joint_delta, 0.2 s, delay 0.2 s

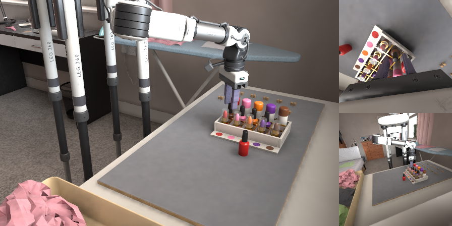R joints 36 100 -99 125 93 -76 20, 597 171 101, 0 1 -100, -93 37 0, 36. Torso joints 629. Base. Camera 1224 -638 540, -69 59 -43, 65 76 0

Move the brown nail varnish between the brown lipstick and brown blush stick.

R496493479499482513504500
